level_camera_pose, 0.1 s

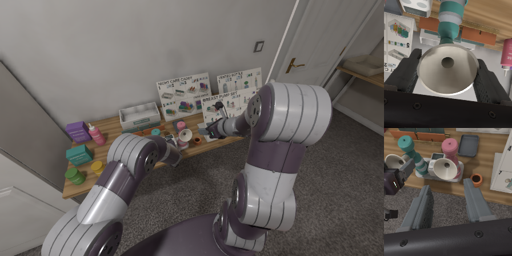R 60 498 486, -51 64 58, 74 -1 67, 45. L -169 633 509, -41 53 74, -87 1 -49, 74. Base. Camera 815, 0 71 70, 100 0 0
R515624371449564558574499567045 L458658377459553574413501451074 B500500500

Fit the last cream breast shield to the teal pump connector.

L457659378459553574413501451065
